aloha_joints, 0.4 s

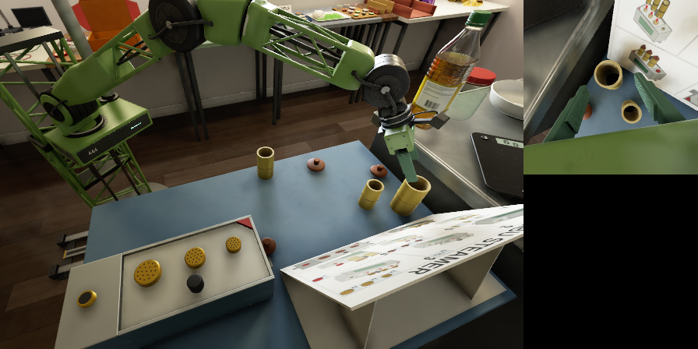R joints -13 58 49 -6 39 10, 1234 245 1078, 56 6 -82, 11 -99 0, 77. Torso joints 652. Base. Camera 1141 -322 1508, -37 58 -72, 85 53 -1
[-0.218, 1.008, 0.847, -0.097, 0.688, 0.167, 0.74, 0.652, 0.000, 0.000, 0.000]

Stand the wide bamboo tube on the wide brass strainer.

[-0.224, 1.049, 0.791, -0.102, 0.697, 0.173, 0.74, 0.652, 0.000, 0.000, 0.000]
